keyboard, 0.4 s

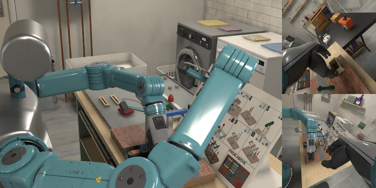R 135 380 746, -35 93 15, 38 0 92, 32, tips 15 23 124, 21 70 125, 4 70 125. L 54 582 859, 0 100 -1, -36 0 93, 61, tips 15 -9 124, 21 -85 125, 4 -85 125. Base. Camera 673, 0 39 92, 100 -1 0

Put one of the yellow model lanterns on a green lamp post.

R> x1 L> r87 w1
